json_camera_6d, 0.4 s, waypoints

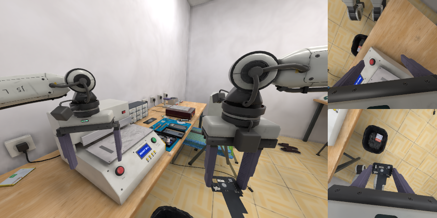R 152 180 274, 0 95 31, 100 3 -8, 70. L -223 172 368, 1 96 28, -97 8 -23, 128. Base. Head -4 18. Camera 461, 0 -95 -31
{"right": {"position": [0.152, 0.180, 0.274], "rotation": [0.084, -0.308, 0.948, 0.996, 0.026, -0.080], "gripper": 0.070}, "left": {"position": [-0.223, 0.172, 0.368], "rotation": [0.238, 0.273, -0.932, -0.971, 0.076, -0.226], "gripper": 0.128}, "base": [0.000, 0.000, 0.000], "head": [-0.062, 0.312]}

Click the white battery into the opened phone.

{"right": {"position": [0.151, 0.180, 0.274], "rotation": [0.084, -0.309, 0.948, 0.996, 0.023, -0.081], "gripper": 0.067}, "left": {"position": [-0.330, 0.205, 0.350], "rotation": [0.771, 0.064, -0.633, -0.627, 0.242, -0.740], "gripper": 0.080}, "base": [0.000, 0.000, -0.001], "head": [-0.062, 0.312]}
